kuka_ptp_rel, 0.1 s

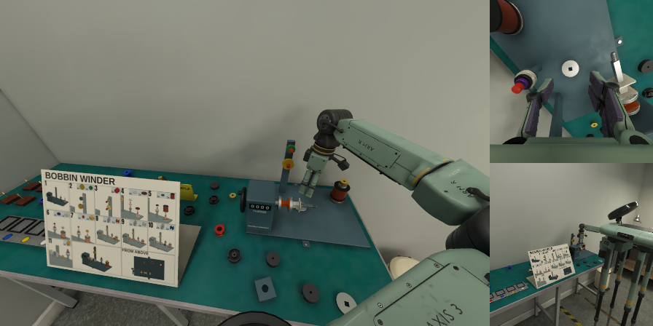R joints 68 110 -87 92 -65 93 142, 712 -161 132, -4 7 -100, -89 45 7, 62. Torso joints 608. Base. Camera 243 12 553, 80 11 -58, 14 -99 0

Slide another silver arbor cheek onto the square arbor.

PTP_REL {A1 0.28, A2 -1.04, A3 -1.04, A4 2.27, A5 -2.40, A6 -2.09, A7 -1.42}
